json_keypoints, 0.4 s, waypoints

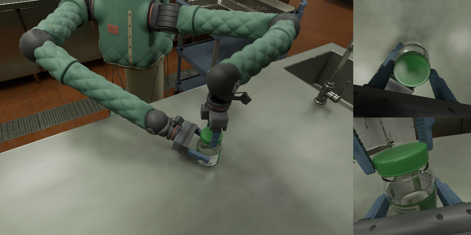R 720 566 57, 15 97 -21, 99 -15 0, 81. L 719 562 131, 0 0 -100, 96 27 0, 71. Camera 1266 564 700, -71 -16 -69, -25 97 4
{"right": {"points": [702.0, 449.7, 82.3, 669.9, 573.3, 57.4, 769.5, 558.2, 57.5]}, "left": {"points": [719.1, 562.1, 251.4, 762.5, 573.8, 131.3, 675.2, 549.6, 131.6]}}

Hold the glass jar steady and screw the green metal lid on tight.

{"right": {"points": [702.6, 449.4, 82.3, 675.6, 572.2, 57.1, 765.1, 558.5, 57.0]}, "left": {"points": [718.7, 562.2, 251.4, 757.2, 572.1, 131.2, 679.3, 551.2, 131.5]}}
